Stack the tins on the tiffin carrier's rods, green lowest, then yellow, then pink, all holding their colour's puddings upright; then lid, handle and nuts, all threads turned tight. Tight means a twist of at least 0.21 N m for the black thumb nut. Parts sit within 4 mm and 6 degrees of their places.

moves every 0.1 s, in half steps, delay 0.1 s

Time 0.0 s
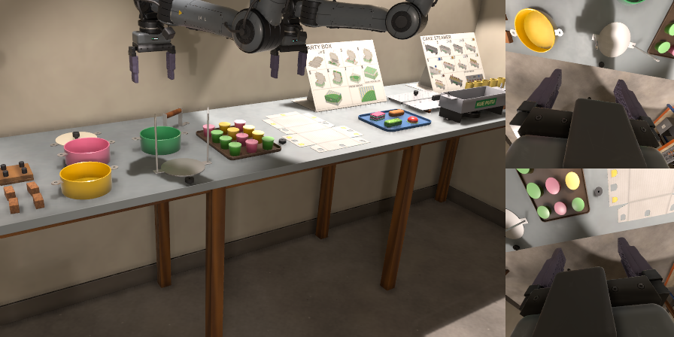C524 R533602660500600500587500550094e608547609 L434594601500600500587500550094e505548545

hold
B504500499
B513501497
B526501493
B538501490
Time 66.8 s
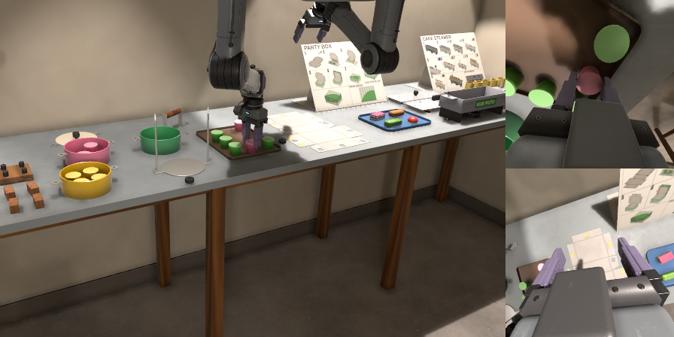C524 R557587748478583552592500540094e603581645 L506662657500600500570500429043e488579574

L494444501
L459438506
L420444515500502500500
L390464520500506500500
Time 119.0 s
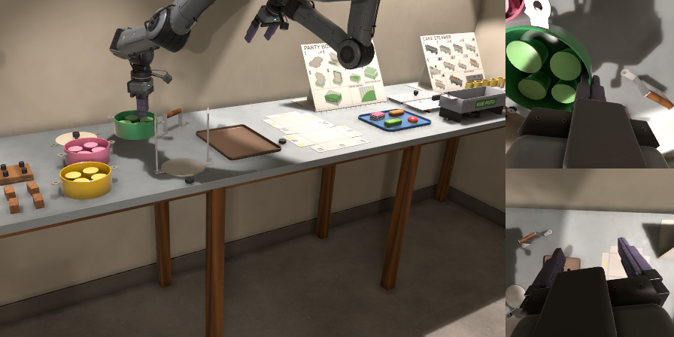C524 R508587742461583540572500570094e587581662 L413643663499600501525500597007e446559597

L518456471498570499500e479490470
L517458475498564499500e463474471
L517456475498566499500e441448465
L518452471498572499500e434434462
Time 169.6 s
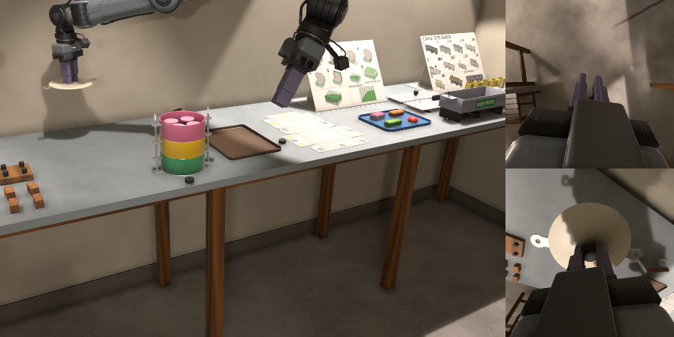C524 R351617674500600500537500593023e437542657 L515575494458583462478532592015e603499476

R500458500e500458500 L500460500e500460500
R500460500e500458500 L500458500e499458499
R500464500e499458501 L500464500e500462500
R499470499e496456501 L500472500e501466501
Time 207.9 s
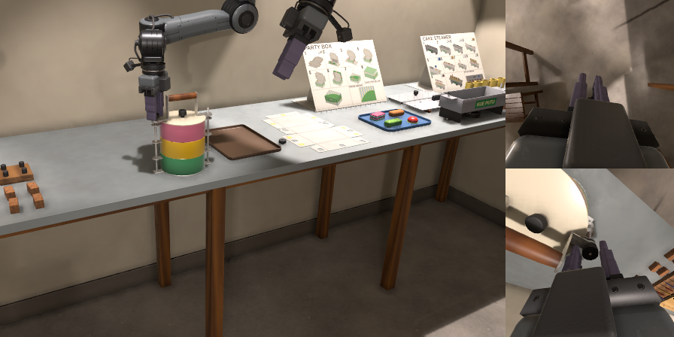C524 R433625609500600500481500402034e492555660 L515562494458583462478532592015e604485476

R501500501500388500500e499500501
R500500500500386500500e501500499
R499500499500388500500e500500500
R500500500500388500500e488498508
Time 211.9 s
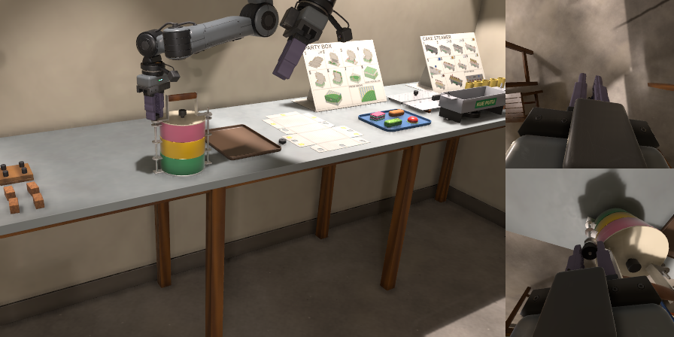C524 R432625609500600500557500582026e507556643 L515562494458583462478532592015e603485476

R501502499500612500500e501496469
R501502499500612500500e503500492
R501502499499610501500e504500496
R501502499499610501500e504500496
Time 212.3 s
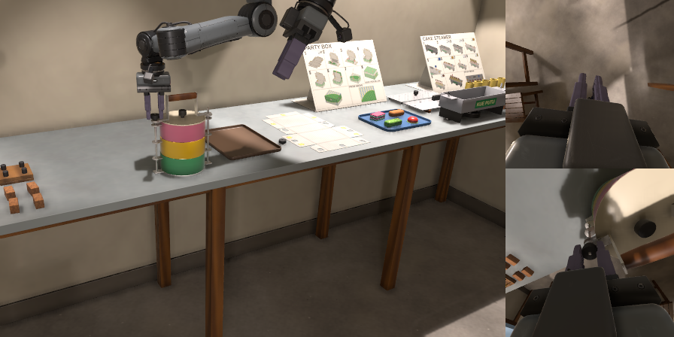C524 R432625609500600501599500511026e506555637 L515562494458583462478532592015e603485476

R501502499500612500500e504500493
R501502499500612500500e503498494
R501502499500610500500e504500499
R501502499500610500500e503500497
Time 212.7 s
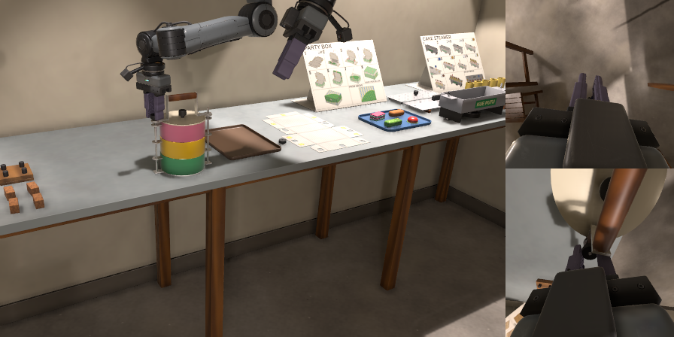C524 R433625609500600500575500433026e506555636 L515562494458583462478532592015e604485476

R500502500500610500500e503500494
R500502500500604500500e503498480
R500502500500564500500
R500502500500522500500
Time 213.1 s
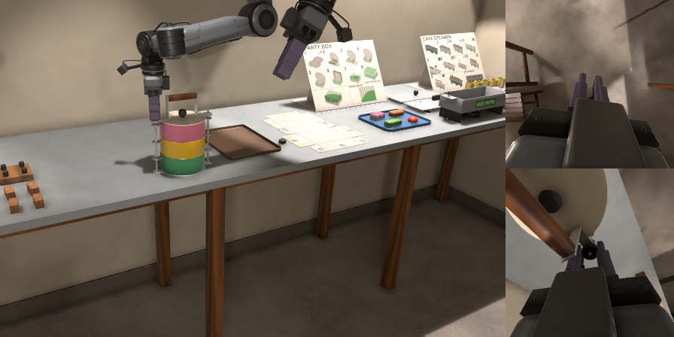C524 R433625609500600500503500400026e506555635 L515562494458583462478532592015e604485476

hold
R500502500500502500500
R500502500500502500510
R500502500500500500508
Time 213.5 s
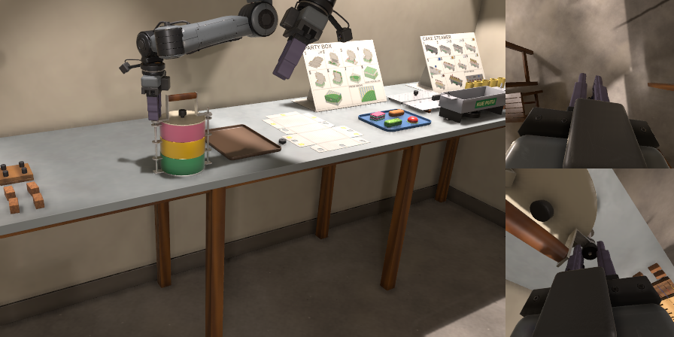C524 R433625609500600500493500400026e506555633 L515562494458583462478532592015e604485476

hold
hold
hold
hold
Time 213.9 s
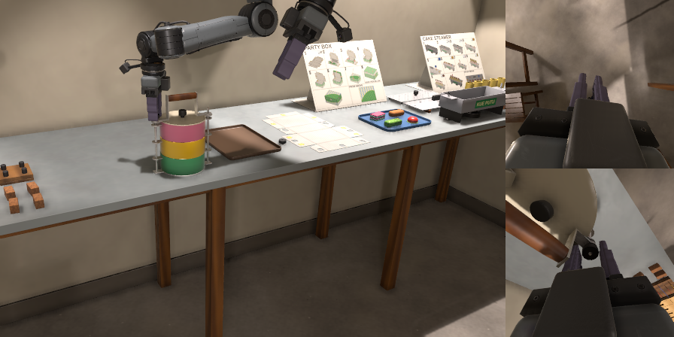C524 R433625609500600500493500400034e506555633 L515562494458583462478532592015e604485476

R500500500500492500500
R500500500500452500500
R500500500500408500500
R500500503500388500500
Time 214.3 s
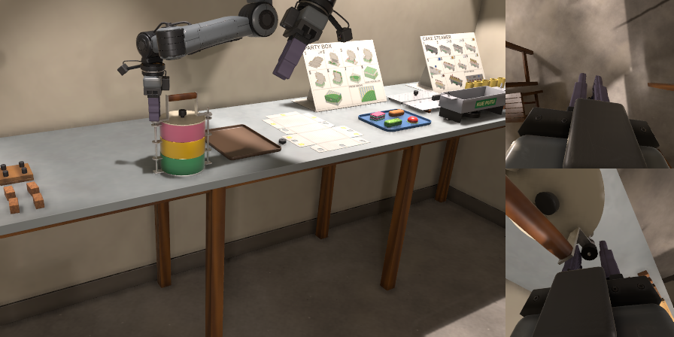C524 R433626609500600500519500402034e506555636 L515562494458583462478532592015e604485476

R500500500499386501500
R500500500499386501500
R500500500500386500500
R500498500500386500500
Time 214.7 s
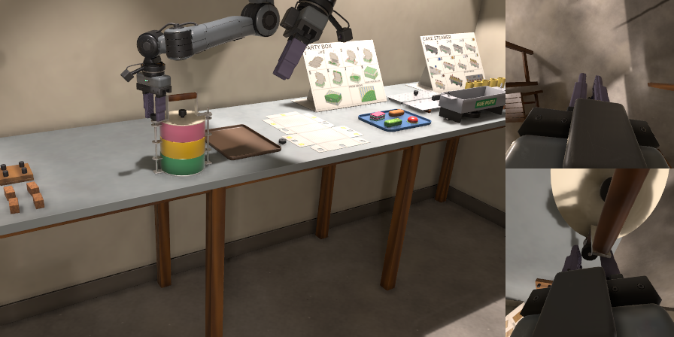C524 R433626609500600501588500452034e508556646 L515562494458583462478532592015e604485476

R499498499499386499500
R500500500499386499500
R500500500497386500500
R501500501500386500500
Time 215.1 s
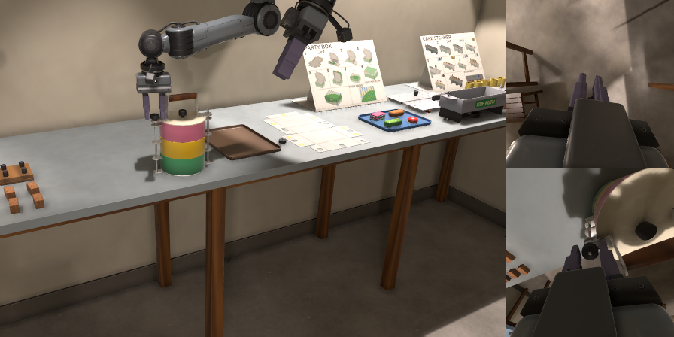C524 R432625609500600500593500538034e509556651 L515562494458583462478532592015e604485476

R501500499500388500500
R499500499499388499500
R500500500499386499500
R500500500500386500500
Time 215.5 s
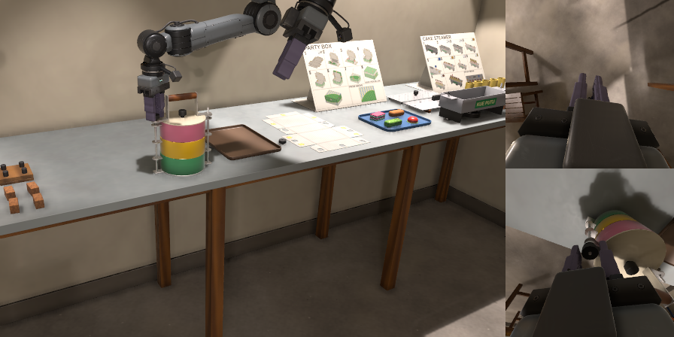C524 R433626609500600500531500595034e510556654 L515562494458583462478532592015e604485476

R500500500500386500500
R500500500499386499500e482502504
R499500499499386499500
R499500501500386500500
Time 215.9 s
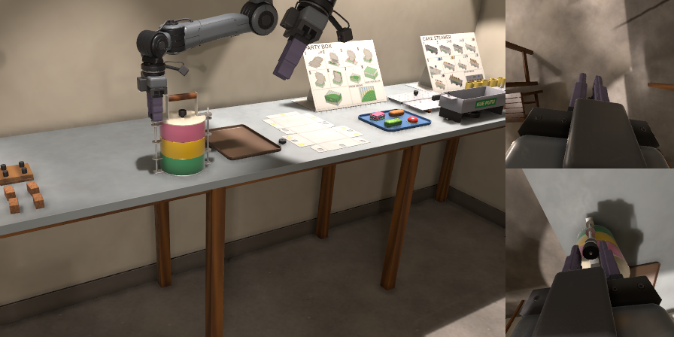C524 R433625609500600500446500584034e507556655 L515562494458583462478532592015e604485476

R500500500500388500500
R500500500500386500500
R499500499499386499500
R500500500500386497500
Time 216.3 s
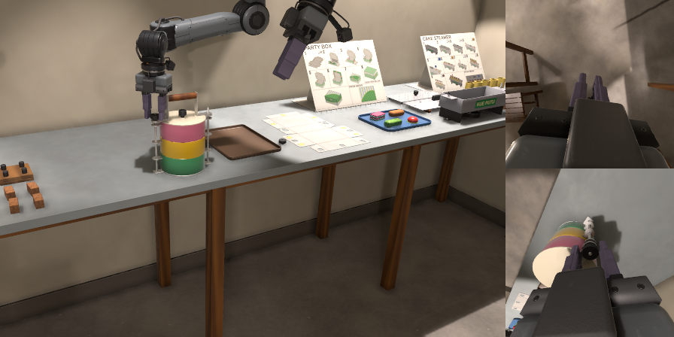C524 R433625609499600500401499511034e501556657 L515562494458583462478532592015e604485476

R501500499501386499500
R500500500500386500500e457494522
R500502503500388500500e479496509
R501502499500388500500e497500497
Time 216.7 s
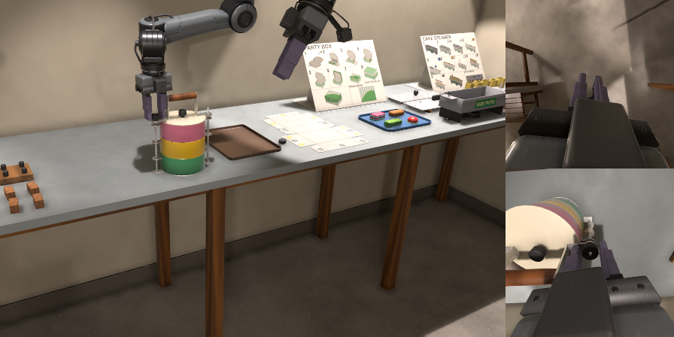C524 R432625609500600500428500431034e491555661 L515562494458583462478532592015e604485476

R501500499500386500500e500500497
R500500500500386500500e497498500
R499500501500386500500e499498499
R500500500500386500500e503500497
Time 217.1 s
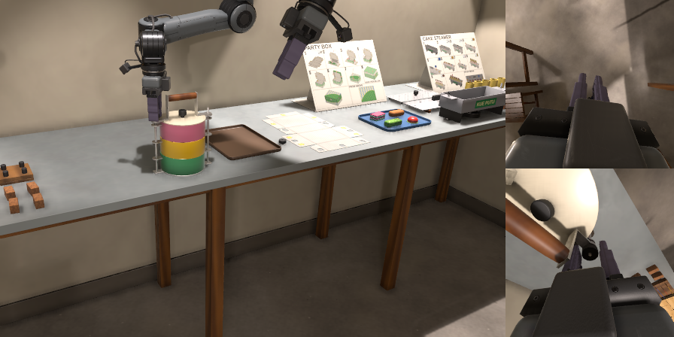C524 R433626609500600500507500400034e491555661 L515562494458583462478532592015e603485476

R500500500500384500500e500498500
R500500500500384500500e494498503
R500500500500394500466e477494514
R500500500500436500500
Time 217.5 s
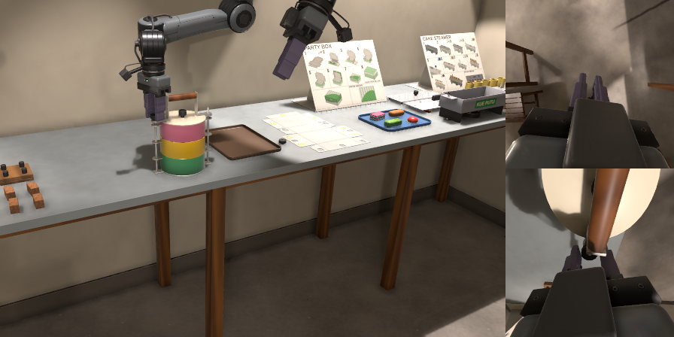C524 R433626609500600500581500442034e490555661 L515562494458583462478532592015e603485476

R499500501500478500500
hold
hold
hold
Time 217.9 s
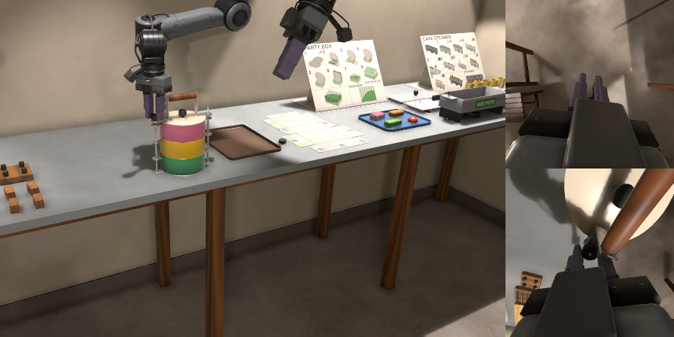C524 R432625609500600500591500458027e487554663 L515562494458583462478532592015e603485476

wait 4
R501500499500548500500e532508481
R501500499500596500500
R501500499500612500500
R501500499500614500500
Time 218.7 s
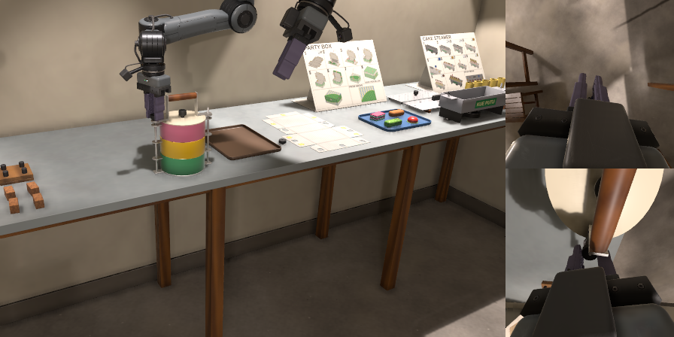C524 R433625609500600500570500429027e493555660 L515562494458583462478532592015e603485476

R500500500500616500500
R500500500500616500500
R500500500500616500500
R500500500500614500500
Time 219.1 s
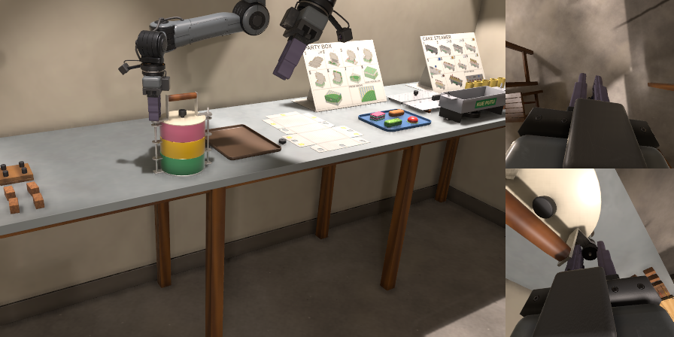C524 R433626609500600500490500400027e502556656 L515562494458583462478532592015e603485476

R500500500500614500500
R500500500500614500500
R500500500500614500500
R500500500500614500500
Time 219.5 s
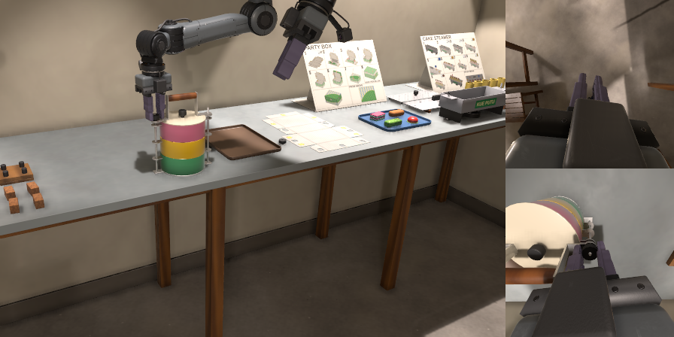C524 R433626609500600500417500444027e507556655 L515562494458583462478532592015e603485476

R500500500500614500500
R500500500500614500500
R500500500500614500500
R500500500500614500500
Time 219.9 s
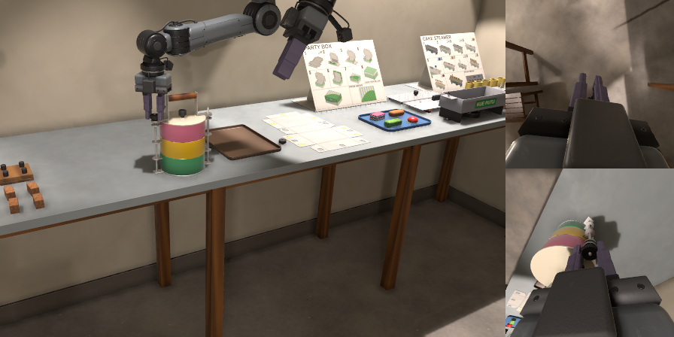C524 R432626609500600500404500528027e510556654 L515562494458583462478532592015e603485476

R500500500500612500500
R500500500500612500500
R501500499500614500500e494502476
R501502499500614500500
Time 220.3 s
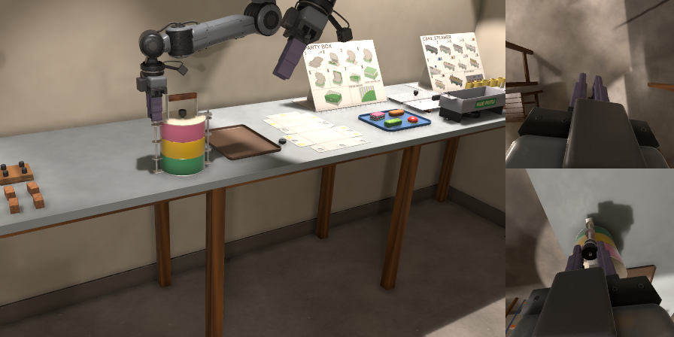C524 R432626609500600500460500592027e510556651 L515562494458583462478532592015e603485476

R501502499500614500500
R501502499500612500500
R501502499500612500500
R501502499500614500500
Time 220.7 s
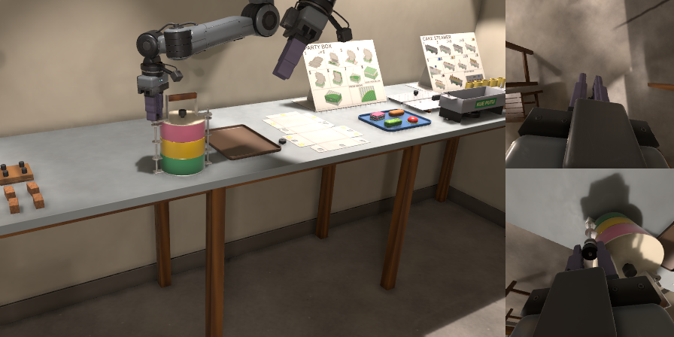C524 R432626609500600500545500589027e508556645 L515562494458583462478532592015e603485476

R501502499500614500500
R501502499500612500500e498494466
R501502499500612500500e502498490
R501502499500614500500e502500496
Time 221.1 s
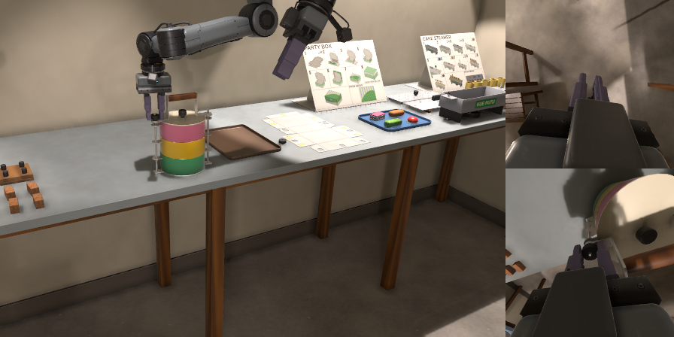C524 R432626609500600500597500523027e507555636 L515562494458583462478532592015e603485476

R501502499500614500500e503500497
R501502499500614500500e503500500
R501502499500614500500e503500497
R501502499499614501500e504500496
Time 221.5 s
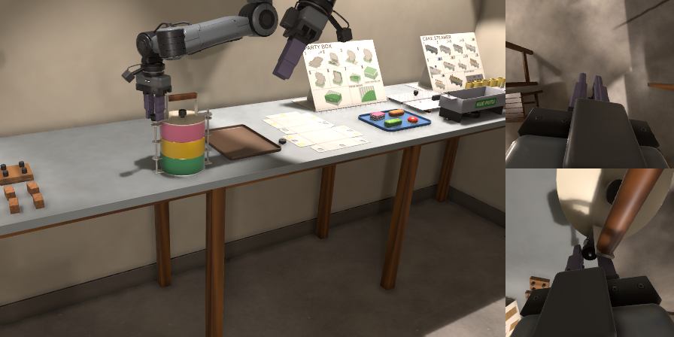C524 R433626609500600500580500439027e506555636 L515562494458583462478532592015e603485476

R501502499500614500500e504500499
R500502500500606500500e502498487
R500502500500564500500
R500502500500522500500
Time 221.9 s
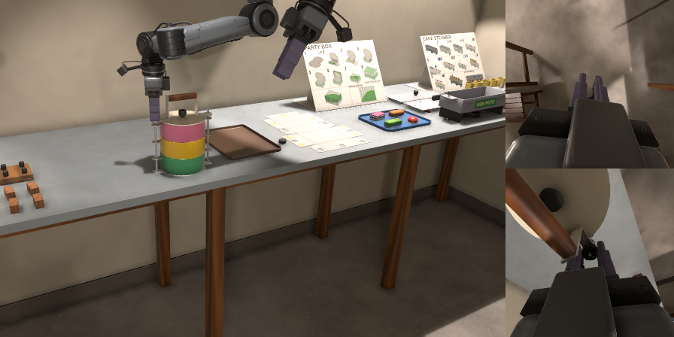C524 R433626609500600500507500400027e507555634 L515562494458583462478532592015e604485476

hold
hold
R500502500500498500510
R500502500500498500508
hold
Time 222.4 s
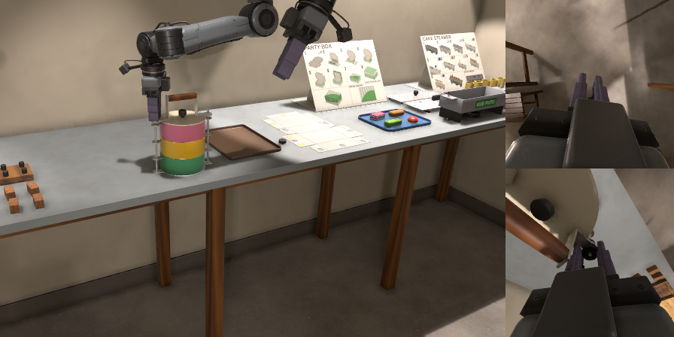C524 R433626609500600500496500400027e507555633 L515562494458583462478532592015e604485476

hold
hold
hold
R500498500500474500500
